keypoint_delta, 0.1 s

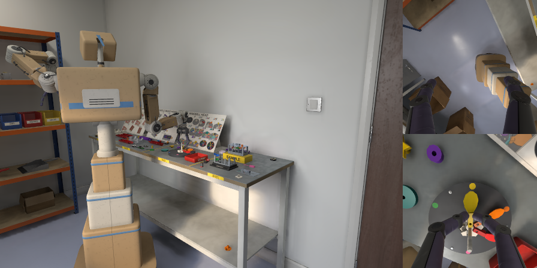R -140 454 1877, 0 100 0, 97 0 -23, 5, tips 0 -9 145, 0 12 146. L -1008 122 1778, 0 100 0, 96 0 27, 126, tips 0 75 146, 0 -74 147. Base. Camera 501, 0 19 98, 100 1 0

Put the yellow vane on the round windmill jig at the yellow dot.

R500504501505500499496500501t500510495i500485493 L500500500
